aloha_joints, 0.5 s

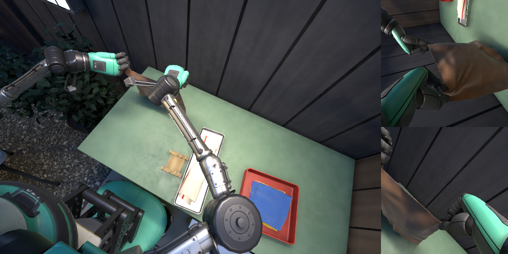R joints 86 44 -81 103 45 -59 53, 600 -82 1036, 24 6 -97, 93 26 25, 0, tips 12 42 125, 18 50 125, 4 49 127, -13 47 121, -27 49 109. L joints 39 44 -32 111 53 -48 -65, 597 138 1035, 85 7 -52, -8 100 0, 0, tips 14 -44 124, 20 -52 126, 4 -49 126, -12 -47 122, -27 -49 109. Torso joints 286. Base. Camera 238 -305 1560, 41 15 -90, 45 -89 5
[0.686, 0.764, -0.551, 1.940, 0.929, -0.832, -1.132, 0.00, 0.014, -0.044, 0.124, 0.020, -0.052, 0.126, 0.004, -0.049, 0.126, -0.012, -0.047, 0.122, -0.027, -0.049, 0.109, 1.506, 0.760, -1.417, 1.801, 0.791, -1.028, 0.934, 0.00, 0.012, 0.042, 0.125, 0.018, 0.050, 0.125, 0.004, 0.049, 0.127, -0.013, 0.047, 0.121, -0.027, 0.049, 0.109, 0.286, 0.000, 0.000, 0.000]

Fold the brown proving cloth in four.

[0.504, 0.861, -0.518, 2.097, 0.874, -0.793, -1.035, 0.00, 0.018, -0.064, 0.115, 0.020, -0.038, 0.121, 0.005, -0.041, 0.122, -0.012, -0.047, 0.122, -0.028, -0.050, 0.109, 1.437, 0.852, -1.472, 2.006, 0.641, -1.058, 1.098, 0.00, 0.017, 0.068, 0.115, 0.019, 0.035, 0.119, 0.005, 0.040, 0.122, -0.013, 0.047, 0.121, -0.027, 0.050, 0.109, 0.285, 0.000, 0.000, 0.000]
